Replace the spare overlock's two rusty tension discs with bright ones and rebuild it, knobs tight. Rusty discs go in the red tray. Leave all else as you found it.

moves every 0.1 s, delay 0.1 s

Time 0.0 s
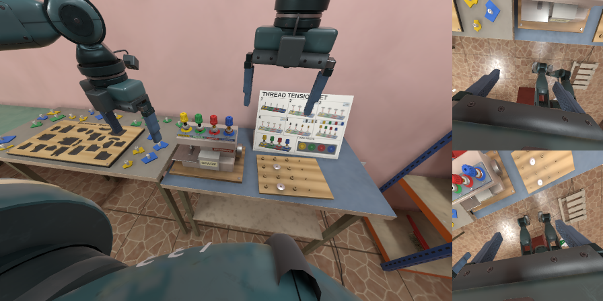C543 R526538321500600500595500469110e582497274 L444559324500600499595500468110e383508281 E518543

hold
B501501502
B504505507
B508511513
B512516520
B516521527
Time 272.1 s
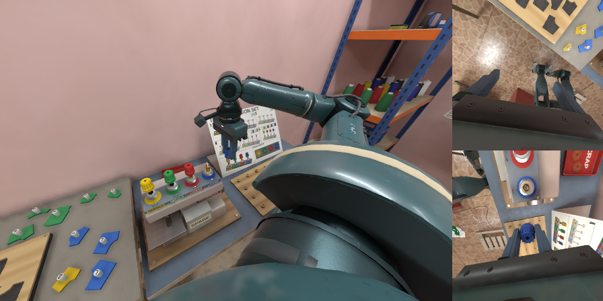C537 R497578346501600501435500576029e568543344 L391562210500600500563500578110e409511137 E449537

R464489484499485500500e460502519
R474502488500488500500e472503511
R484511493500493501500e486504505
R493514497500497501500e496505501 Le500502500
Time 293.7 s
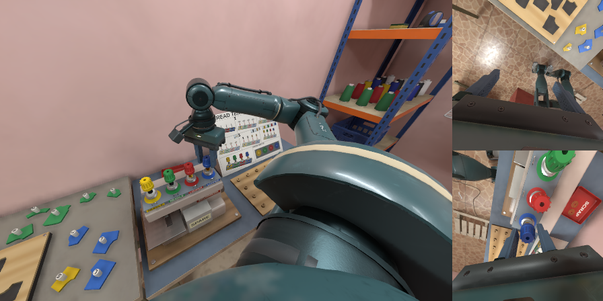C537 R485582340500600500403500525038e556546349 L391561210501600500563500578110e409510137 E449537

R500500500500444500500
R500501500500443499500
R500500500500444500500
R500500500500444500500
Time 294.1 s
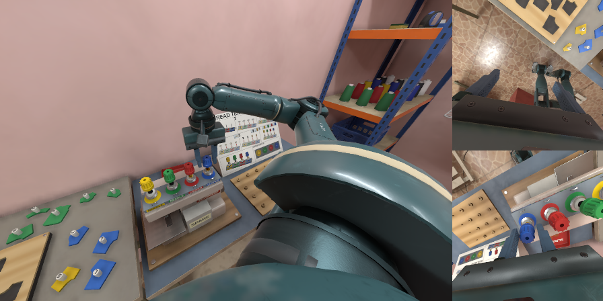C537 R485583340501600501416501446038e556546349 L391561210501600500563500578110e409510137 E449537

R500500500500443500500e502498500
R500500500500443500500
R500500501499456500500
R500500500499478500500
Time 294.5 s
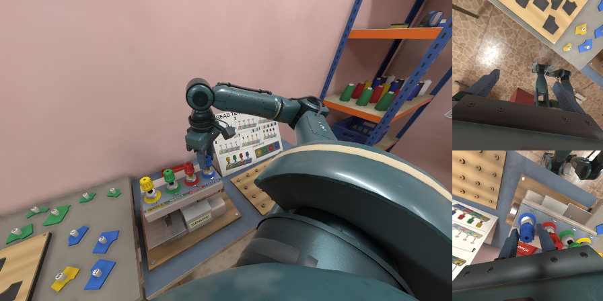C537 R484582340500600501472501404038e556546349 L391561210501600500563500578110e409510137 E449537

R500500500500494500500
hold
hold
R500500500500500500462
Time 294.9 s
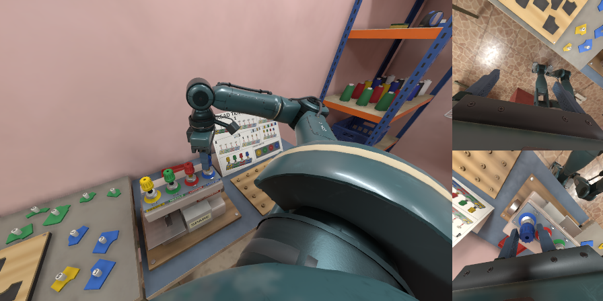C537 R485582340500600501491501400038e556546349 L391561210501600500563500578110e409510137 E449537

hold
hold
hold
R500500500500513500500
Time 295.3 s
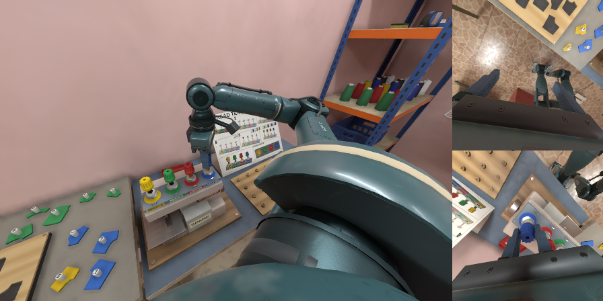C537 R485582340500600501492501400029e556546349 L391561210501600500563500578110e409510137 E449537

R500500500500535500500
R500500499500550500500
R500500499500556500500
R500500499500556500500
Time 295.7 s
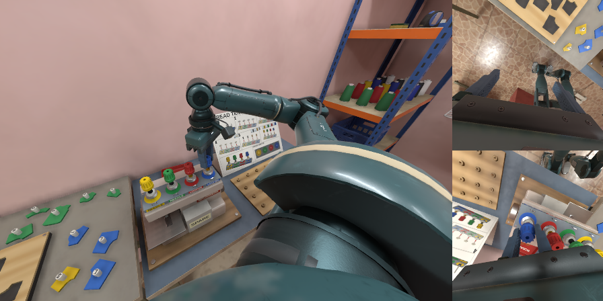C537 R485582340500600501443501418029e556546349 L391561210501600500563500578110e409510137 E449537

R500500499501557500500e499497500
R500500499501557500500
R500500499500556500500
R500500499500556500500
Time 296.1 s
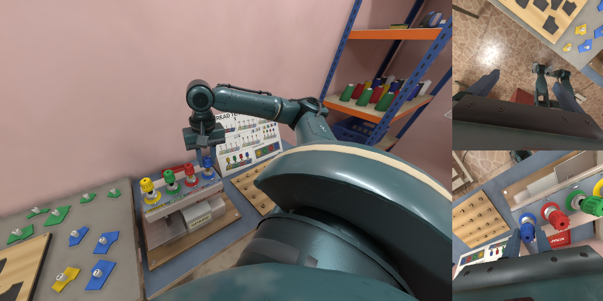C537 R485583340500600501401500487029e556547349 L391562210500600500563500578110e408511137 E449537

R500500499500556500500
R500500499500557500500
R499500499500557500500
R499500499500556500500e501496501
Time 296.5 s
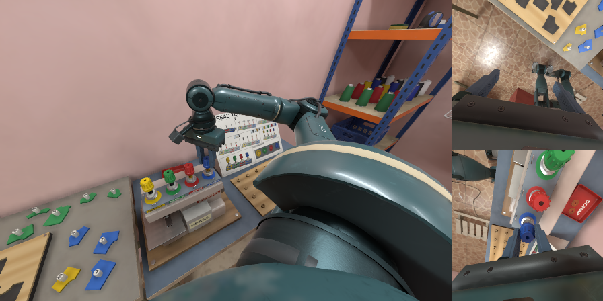C537 R485583340501600501423500564029e556547349 L391562210501600500563500578110e409511137 E449537

R499500499500556500500
R499500499501557501500
R499500499501557501500
R499500499501557501500
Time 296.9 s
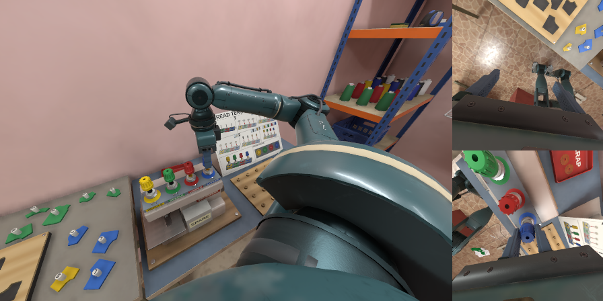C537 R485582340501600500494500600029e556545349 L391561210501600500563500578110e409510137 E449537

R499500499500556500500
R499500500500556500500
R499500500501557501500
R499500500501557501500
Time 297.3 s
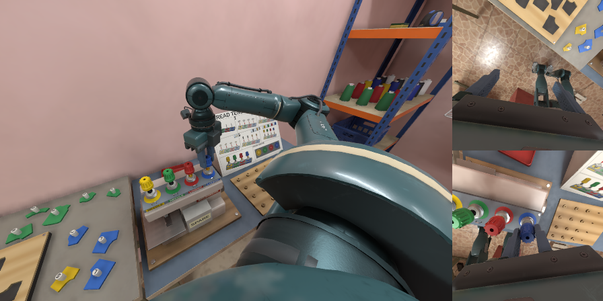C537 R485582340501600500569500573029e556545349 L391561210500600500563500578110e409510137 E449537

R499500500501557500500e501498500
R499500500501556500500
R499500500501556500500
R499500500500557500500
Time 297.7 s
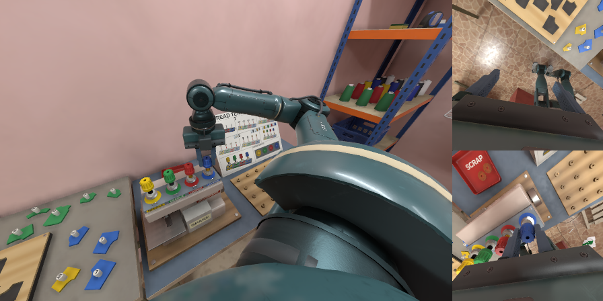C537 R485583340500600501600500499029e556546349 L391562210500600500563500578110e408511137 E449537

R500500500500557500500
R500500500500556500500
R500500500501556500500e500496501
R500500500501545500500
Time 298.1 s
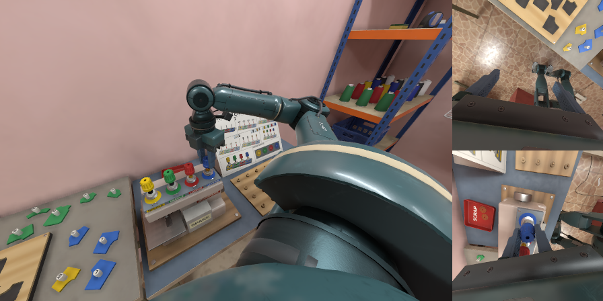C537 R485583340500600500567500426029e557545349 L391562210501600500563500578110e409511137 E449537

R500500500500523500500
hold
hold
R500500500500500500510
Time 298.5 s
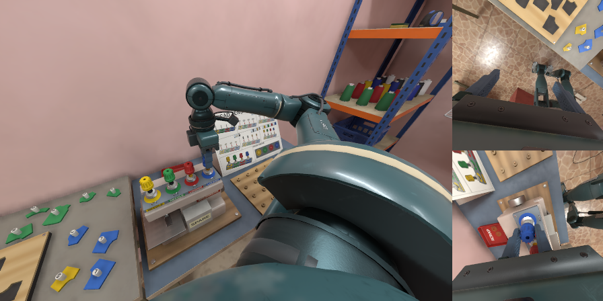C537 R485582340500600500542500409029e557544349 L391561210501600500563500578110e409510137 E449537

R500500500500500500509
hold
hold
R500500500500496501500
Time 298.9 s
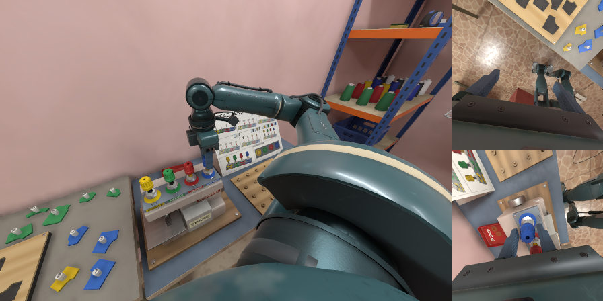C537 R485582340500600500541500409038e557544349 L391561210501600500563500578110e409510137 E449537

R500500500500477500500
R500500500500456500500
R500500500500445500500
R500500500500444500500
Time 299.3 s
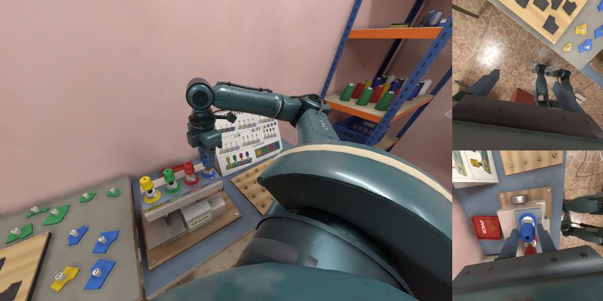C537 R485582340500600501575501434038e557544349 L391561210501600500563500578110e409510137 E449537

R500500500500444500500
R500500500499444499500
R500500500499443499500e500499500
R500500500500443500500
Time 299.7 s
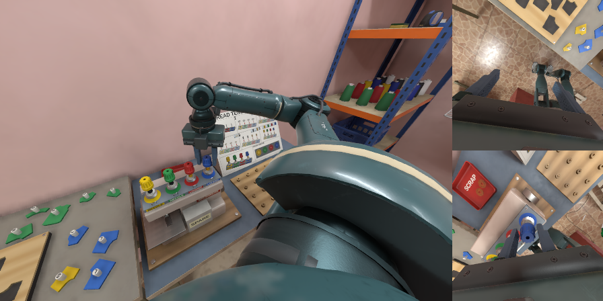C537 R485582340500600500600500510038e556545349 L391561210501600500563500578110e409510137 E449537

R500500499500443500500
R500500500500444500500
R500500500499444500500
R500500500500444500500
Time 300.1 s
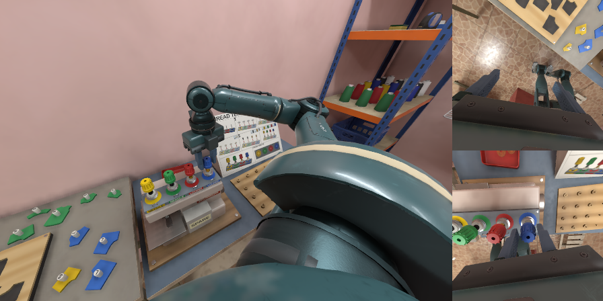C537 R485584340500600500560500580038e557547349 L391562210501600500563500578110e408511137 E449537

R500500500500443500500
R500500500500443499500e499498501
R500500500500444499500
R500499500500444500500
